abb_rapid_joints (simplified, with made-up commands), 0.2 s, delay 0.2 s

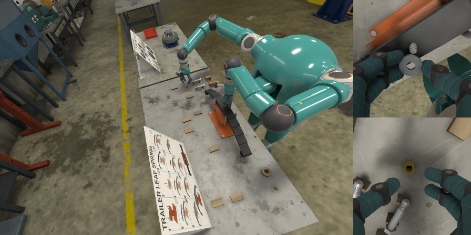R joints 54 101 -53 103 -83 70 -92, 407 -490 61, 1 -1 -100, 37 -93 2, 30, tips 0 -24 145, 12 23 147, -12 23 147. L joints 111 35 -67 112 -80 95 -31, 347 -31 197, 0 0 -100, -68 -73 0, 19, tips 0 19 145, 12 -18 147, -12 -17 146. Torso joints 442. Base. Camera 748 468 864, -13 -63 -77, -91 38 -17
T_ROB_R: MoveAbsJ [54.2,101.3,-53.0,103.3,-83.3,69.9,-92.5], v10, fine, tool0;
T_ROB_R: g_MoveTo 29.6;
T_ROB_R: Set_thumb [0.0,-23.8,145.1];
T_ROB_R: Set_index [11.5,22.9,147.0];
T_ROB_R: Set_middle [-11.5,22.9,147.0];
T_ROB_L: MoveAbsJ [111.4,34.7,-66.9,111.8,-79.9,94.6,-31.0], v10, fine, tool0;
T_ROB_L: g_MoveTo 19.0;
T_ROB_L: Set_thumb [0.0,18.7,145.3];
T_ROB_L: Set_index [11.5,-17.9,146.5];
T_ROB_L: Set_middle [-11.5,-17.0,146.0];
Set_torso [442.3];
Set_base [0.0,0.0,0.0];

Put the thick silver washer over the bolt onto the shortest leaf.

T_ROB_R: g_MoveTo 30.0;
T_ROB_R: Set_thumb [0.0,-24.1,145.2];
T_ROB_R: Set_index [11.5,23.0,147.4];
T_ROB_R: Set_middle [-11.5,23.0,147.4];
T_ROB_L: MoveAbsJ [111.6,33.5,-67.6,110.6,-81.5,94.3,-31.3], v30, fine, tool0;
T_ROB_L: g_MoveTo 4.0;
T_ROB_L: Set_thumb [0.0,9.9,142.4];
T_ROB_L: Set_index [11.5,-10.8,144.4];
T_ROB_L: Set_middle [-11.5,-11.6,144.1];
Set_base [-0.1,0.2,0.0];
